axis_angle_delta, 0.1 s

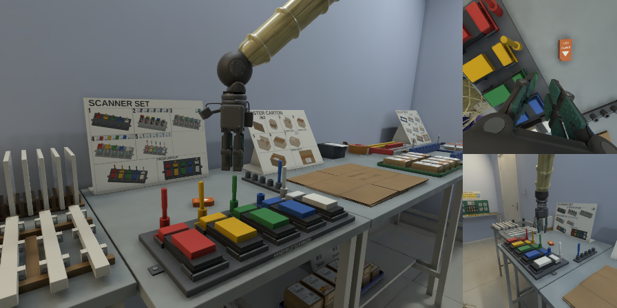R 678 -149 144, 0 0 -100, 63 -78 0, 29. Base. Camera 187 332 297, 71 -68 -19, -69 -72 2

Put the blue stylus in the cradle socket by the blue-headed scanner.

position: 0.8 -4.3 0.8; rotation: 0.01 1.00 0.08 0.2; gripper: 2.9
base: 0.0 0.0 0.0
